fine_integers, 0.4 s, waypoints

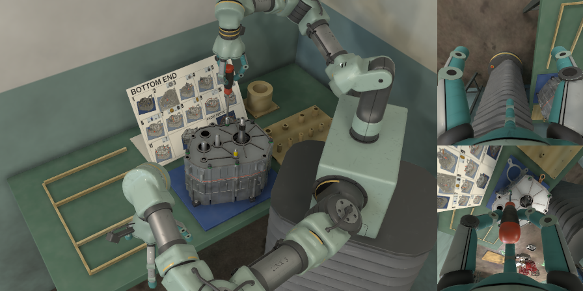R 449 -236 376, 0 0 -100, -82 57 0, 26, tips 0 -22 147, 20 10 147, -17 9 146. L 409 369 312, 0 0 -100, 98 -19 0, 142, tips 0 82 146, 71 -41 147, -71 -41 147. Base. Camera 53 927 1295, 24 -67 -70, -94 -35 0
44909,-23603,37642,-14608,27786,-15,2605,0,-2171,14673,1961,1023,14662,-1674,949,14604,40896,36871,31205,24214,19934,-3,14210,0,8174,14642,7063,-4085,14684,-7139,-4130,14683,0,0,0

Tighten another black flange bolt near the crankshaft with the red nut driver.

44893,-23621,37685,1890,31351,-55,1044,100,-853,14182,562,-293,13856,-1147,435,14325,40887,36852,31216,24184,19906,-21,14210,0,8175,14679,7051,-4082,14683,-7051,-3984,14674,11,-30,11
